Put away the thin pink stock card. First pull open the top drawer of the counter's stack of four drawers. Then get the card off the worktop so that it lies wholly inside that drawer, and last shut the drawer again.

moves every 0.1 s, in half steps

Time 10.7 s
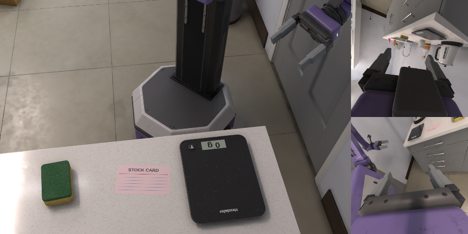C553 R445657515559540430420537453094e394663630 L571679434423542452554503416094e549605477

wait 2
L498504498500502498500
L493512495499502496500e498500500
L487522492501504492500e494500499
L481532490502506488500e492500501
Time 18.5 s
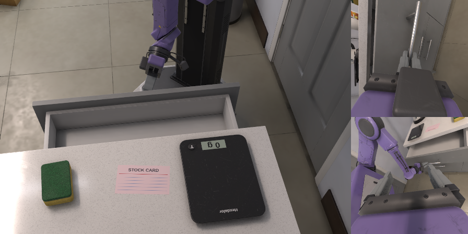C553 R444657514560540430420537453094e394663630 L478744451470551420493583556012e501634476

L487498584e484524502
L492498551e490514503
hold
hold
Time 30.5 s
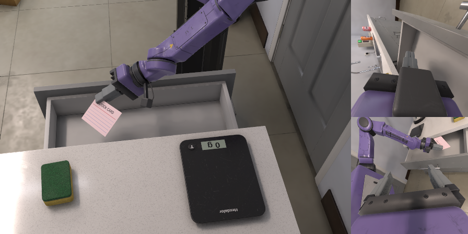C553 R444657515559540430420537453094e394663630 L448722429417554483553584510000e552635450

L500592472
L503588473502504498500
L502572482
L503556490500500500520
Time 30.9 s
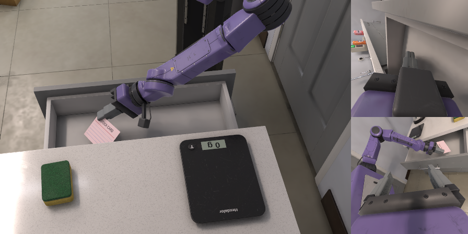C553 R444657514559540430420537453094e394663630 L447738425419558490557582508000e556653444

L501532496
hold
L500504500
L502502502
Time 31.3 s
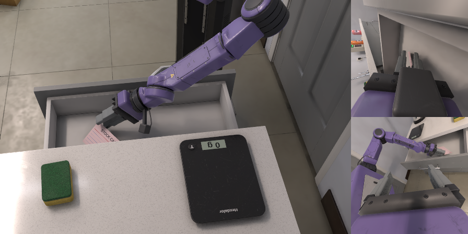C553 R444657514559540430420537453094e394663630 L448742424419558490557582507020e555656444

L512512502e514516498
L525520503500500500503e526520499
L543520507e542520501
L555510507e555510505
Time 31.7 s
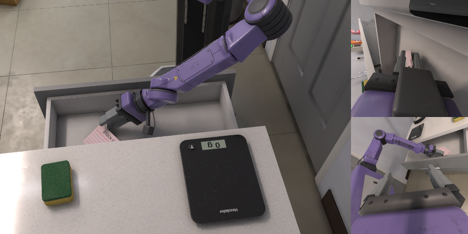C553 R444657514559540430420537453094e394663630 L450744425419558489557582508023e558658443

L560504511e562502508
L553500507e556504509
L535498506e539504507
L519500504e519502504
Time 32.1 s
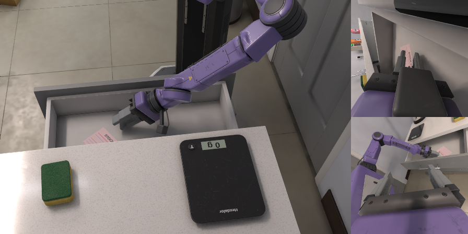C553 R445657515559540430420537453094e394663630 L459745426419557489557582507023e567659445

Le506500501
hold
hold
hold
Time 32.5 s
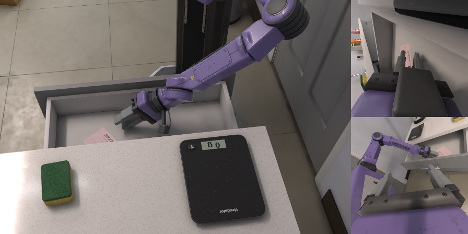C553 R444657514559540430420537453094e394663630 L461745426419558489557582507023e568659445

L498474500502492502500
L498444498502482504503
L497404494503468506500
L501386492503458506500
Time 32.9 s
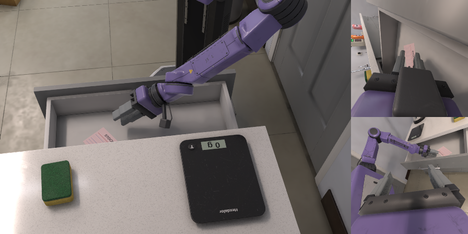C553 R445657514559540430420537453094e394663630 L460738426419556484555583513026e563647446

L503380496503452506500
L505388505505450505500
L502410528505450505500
L497434553505448507500e403394595
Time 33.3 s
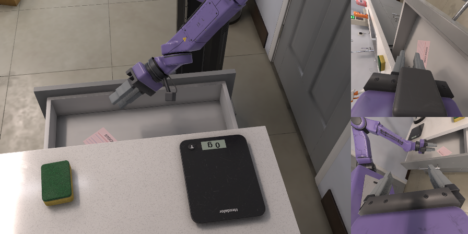C553 R445657514560540430420537453094e394663630 L460719427424554464546584529026e551622458

L494462581503450508500e387418597
L493482600503450508503e381440596
L496494611503450506500e381458598
L497498615505450505500
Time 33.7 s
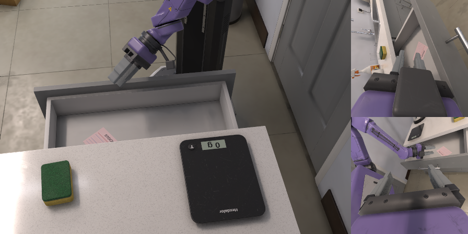C553 R444657514560540430420537453094e394663630 L459714439433552447533585541029e533610474

L501500615505450505500
L504506612505452507500
L517520605505452507500
L534540590505452507500e418532541
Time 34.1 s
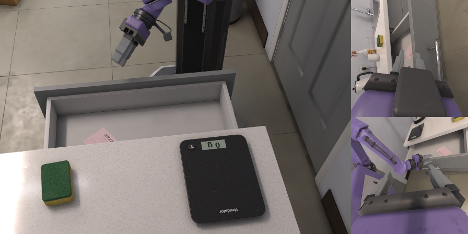C553 R444657515559540430420537453094e394663630 L459714458448551431517585550029e518609489

L554568564505458505500e419560498
L572592539505464505500e422590458
L583606518503468506500e429612430
L581608506503472506500e442622425
